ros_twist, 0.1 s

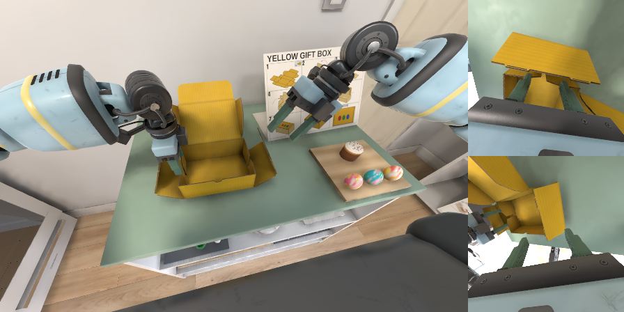R 484 -208 179, 2 51 -86, -4 -86 -51, 72. L 519 81 87, 2 -1 -100, 100 -3 2, 57. Base. Head -12 50. Camera 204 -16 454, 63 -13 -76, -21 -98 0

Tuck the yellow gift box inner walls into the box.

right_twist: {linear: {x: 0.048, y: -0.046, z: -0.150}, angular: {x: 0.99, y: -0.07, z: 0.01}}
right_gripper: {position: 0.104}
left_twist: {linear: {x: 0.000, y: 0.000, z: 0.000}, angular: {x: 0.00, y: 0.00, z: 0.00}}
left_gripper: {position: 0.058}
cmd_vel: {linear: {x: 0.000, y: 0.000}, angular: {z: 0.00}}
head: {pan: 0.00, tilt: 0.00}
